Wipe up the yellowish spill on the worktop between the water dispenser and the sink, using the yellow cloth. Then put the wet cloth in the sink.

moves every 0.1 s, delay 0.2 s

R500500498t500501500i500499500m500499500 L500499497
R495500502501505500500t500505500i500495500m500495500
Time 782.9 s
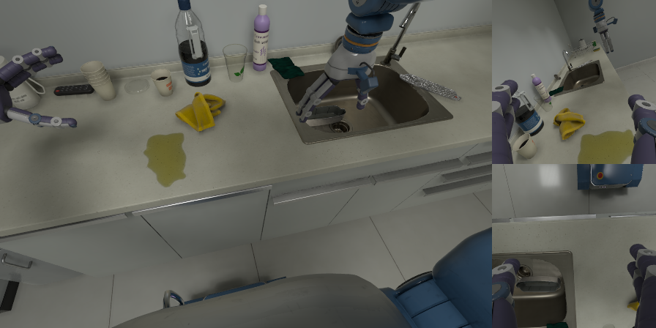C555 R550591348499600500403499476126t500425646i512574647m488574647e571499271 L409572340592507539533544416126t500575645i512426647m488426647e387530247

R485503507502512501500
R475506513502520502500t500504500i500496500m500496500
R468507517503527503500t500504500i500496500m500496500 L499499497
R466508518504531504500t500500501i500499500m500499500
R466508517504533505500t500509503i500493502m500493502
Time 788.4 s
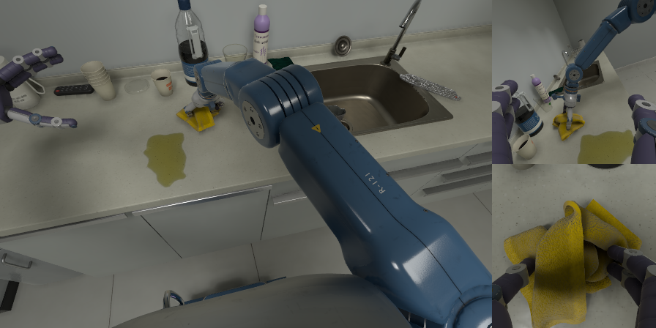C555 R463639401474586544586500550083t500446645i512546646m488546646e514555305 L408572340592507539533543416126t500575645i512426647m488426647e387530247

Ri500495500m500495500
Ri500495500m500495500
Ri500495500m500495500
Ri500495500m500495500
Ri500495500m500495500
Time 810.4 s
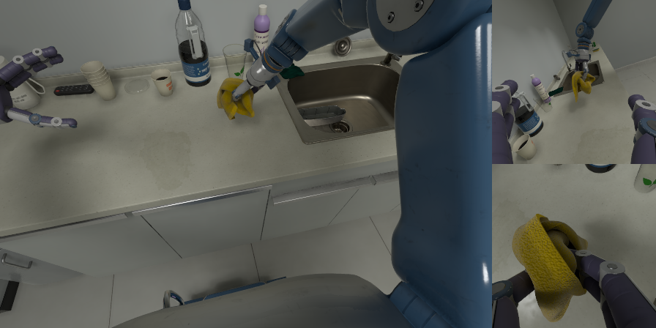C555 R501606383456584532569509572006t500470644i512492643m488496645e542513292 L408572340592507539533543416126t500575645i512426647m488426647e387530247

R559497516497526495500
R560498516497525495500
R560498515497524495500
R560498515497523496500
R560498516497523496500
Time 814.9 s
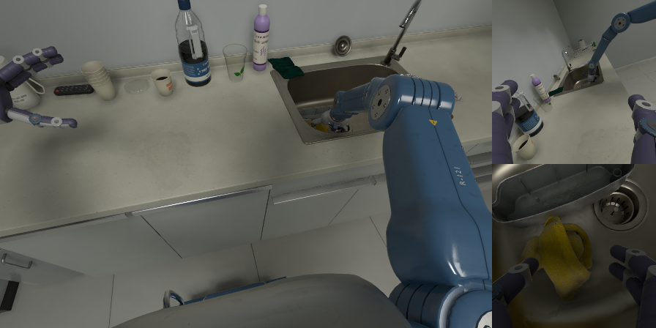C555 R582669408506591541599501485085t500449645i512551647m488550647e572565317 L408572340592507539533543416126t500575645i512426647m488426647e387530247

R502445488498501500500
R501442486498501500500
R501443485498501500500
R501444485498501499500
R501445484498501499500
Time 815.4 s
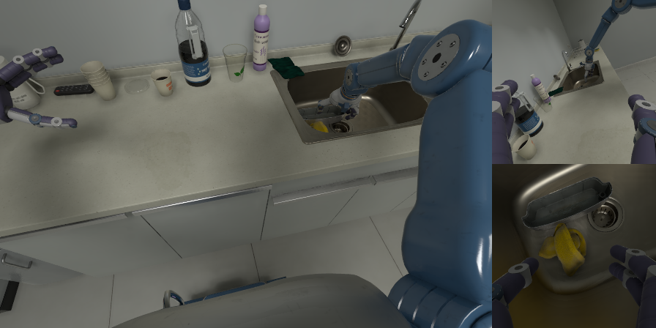C555 R581642404506592540599501484085t500449645i512551647m488550646e577543311 L408572340592507539533543416126t500575645i512426647m488426647e387530247

R501449484498501500500
R501456485498501500500
R501463487498501500500
R500471489
R501482492
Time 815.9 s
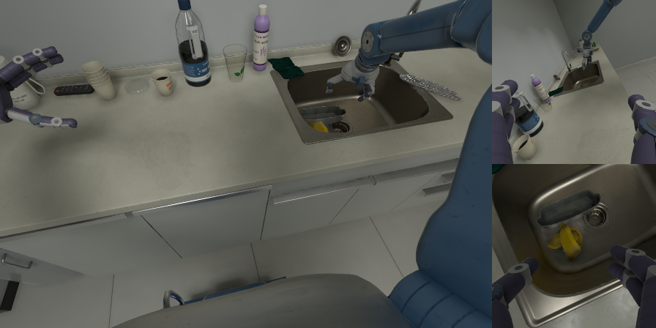C555 R580617399506593537599500483085t500449645i512551647m488550646e582526300 L408572340592507539533543416126t500575645i512426647m488426647e387530247

R502491494
hold
hold
hold
hold
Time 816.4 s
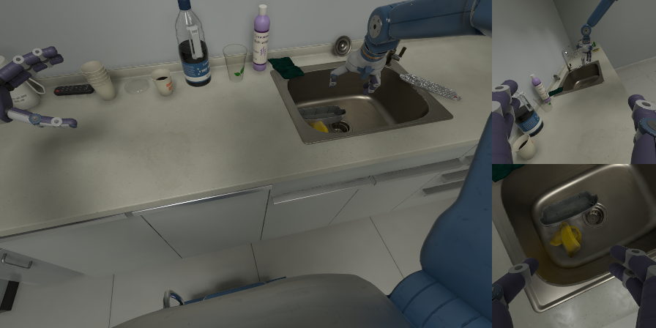C555 R580611397506593536599500483085t500449645i512551647m488550646e583522297 L408572340592507539533543416126t500575645i512426647m488426647e387530247

hold
R501499497
hold
hold
hold
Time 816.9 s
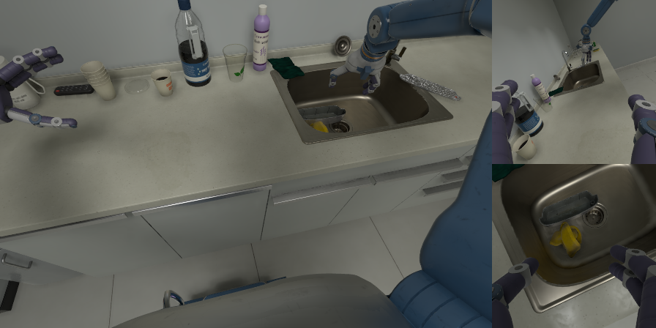C555 R580611397506593536599500483085t500449645i512551647m488550646e582522297 L408572340592507539533543416126t500575645i512426647m488426647e387530247

hold
hold
hold
hold
hold
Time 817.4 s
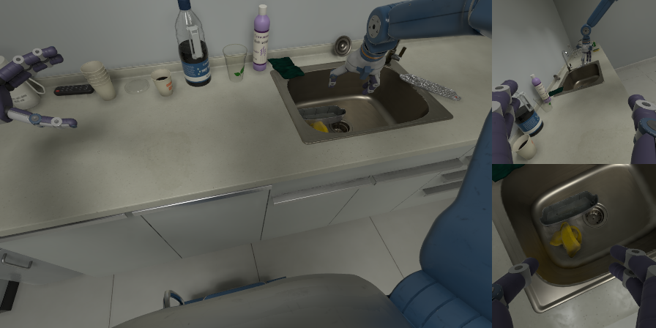C555 R580611397506593536599500483085t500449645i512551647m488550646e582522297 L408572340592507539533543416126t500575645i512426647m488426647e387530247

hold
hold
hold
hold
hold
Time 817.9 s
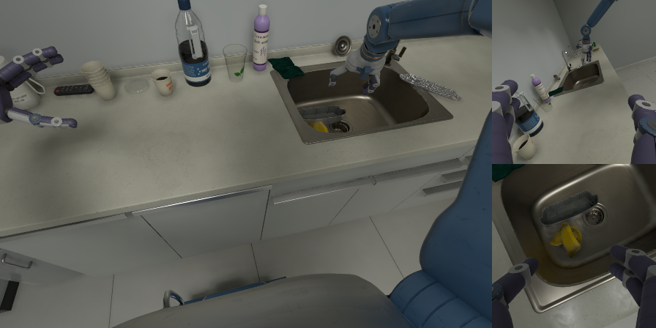C555 R580611397506593536599500483085t500449645i512551647m488550646e582522297 L408572340592507539533543416126t500575645i512426647m488426647e387530247

hold
hold
hold
hold
hold
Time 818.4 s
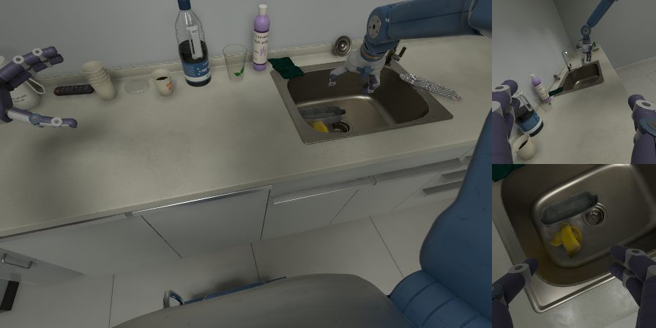C555 R580611397506593536599500483085t500449645i512551647m488550646e582522297 L408572340592507539533543416126t500575645i512426647m488426647e387530247

done
